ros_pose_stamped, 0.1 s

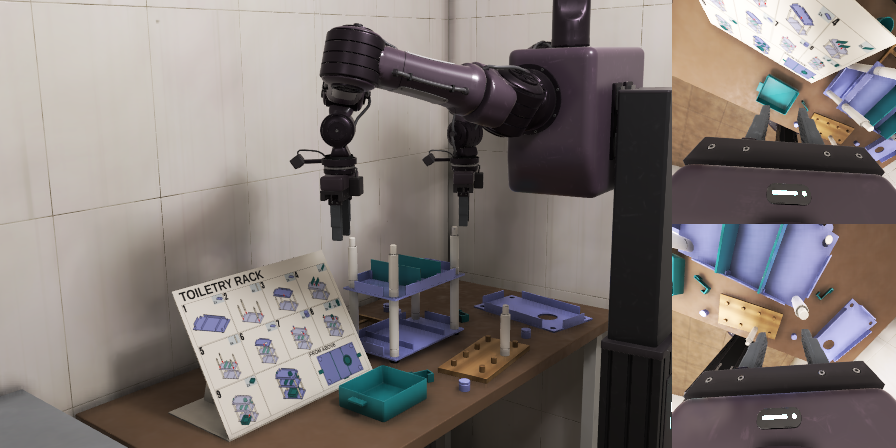R 373 -165 308, 0 0 -100, 44 -90 0, 50. L 414 269 352, 0 0 -100, 34 -94 0, 40. Base. Camera -526 1471 685, 61 -77 -20, -79 -62 -3
right_pose: {position: {x: 0.3726, y: -0.1647, z: 0.3081}, orientation: {x: 0.974, y: 0.225, z: 0.002, w: 0.000}}
right_gripper: {position: 0.0496}
left_pose: {position: {x: 0.4142, y: 0.2692, z: 0.3519}, orientation: {x: 0.985, y: 0.172, z: -0.001, w: 0.002}}
left_gripper: {position: 0.0397}
base: {forward: 0.0000, left: 0.0000, turn_left: 0.000}

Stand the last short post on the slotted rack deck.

right_pose: {position: {x: 0.3359, y: -0.1469, z: 0.2816}, orientation: {x: 0.972, y: 0.233, z: 0.001, w: 0.000}}
left_pose: {position: {x: 0.4145, y: 0.2693, z: 0.3518}, orientation: {x: 0.985, y: 0.172, z: -0.001, w: 0.002}}
